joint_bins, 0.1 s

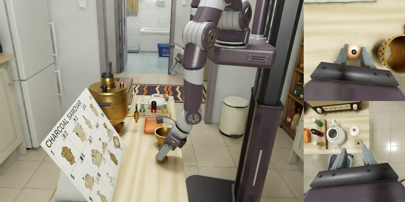R joints 31 5 95 78 126 29 3, 342 -258 185, 47 17 -87, 35 -94 0, 46. L joints 61 59 76 53 127 34 -13, 276 375 31, 50 -3 -87, -5 -100 0, 38. Torso joints 850. Base. Camera 122 1208 608, 21 -90 -38, -97 -24 2

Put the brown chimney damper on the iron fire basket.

128 128 128 128 128 128 128 124 129 129 127 128 126 130 128 1 128 128 128 128
